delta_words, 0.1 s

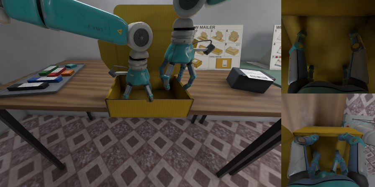R 118 159 308, 2 100 0, -69 1 -73, 67, tips 0 -40 123, 41 0 122, 0 40 123, -40 0 123. L -9 234 315, 0 100 0, -71 0 70, 126, tips 0 73 123, 73 0 123, 0 -73 123, -73 0 123. Base. Head 2 34. Camera 1026, 0 56 83, 100 0 0

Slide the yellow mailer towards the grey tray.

R right 1 down 9 tipleft 1 close 17t500508499i488500499m500490498r510500498 L left 1 down 10 near 1 tipaway 0 close 9t500497501i494500503m500504502r503500501 B500500500
